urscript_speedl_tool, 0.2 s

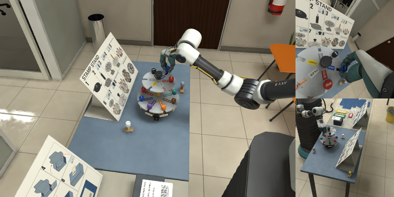R 86 652 850, 0 100 1, -60 -1 80, 15, tips 15 32 124, 24 62 125, 6 62 125, -10 43 56, -22 42 51. Base. Camera 888, -1 71 71, 100 1 0

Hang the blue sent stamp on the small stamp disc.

speedl(in_tool([0.037, -0.013, 0.014, 0.00, 0.00, 0.00]), a=5)
rq_move(255)
set_thumb([0.000, 0.000, 0.000])
set_index([0.000, 0.000, 0.000])
set_middle([0.000, 0.000, 0.000])
set_ring([0.000, 0.000, 0.000])
set_little([0.000, 0.000, 0.000])
set_base([0.000, 0.000, 0.00])
